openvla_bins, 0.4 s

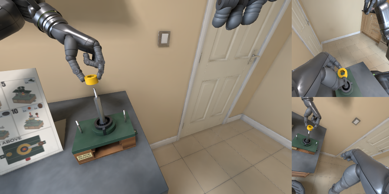R 89 -62 66, 0 87 50, 0 -50 87, 96, tips 15 -12 123, 21 106 124, 4 106 125, -13 107 122, -28 104 102. L -149 -58 289, 16 98 9, -94 18 -30, 13, tips 15 -27 124, 15 -65 125, 7 -45 63, -10 -42 56, -22 -42 51. Base. Head 0 17. Camera 367, 0 -86 -52

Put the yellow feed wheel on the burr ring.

128 128 128 128 128 128 255 128 128 128 128 128 128 128 128 128 128 128 128 128 128 128 128 146 139 128 134 132 1 128 128 128 128 128 128 128 128 128 128 128 128 128 128 128 128 128 128 128 128
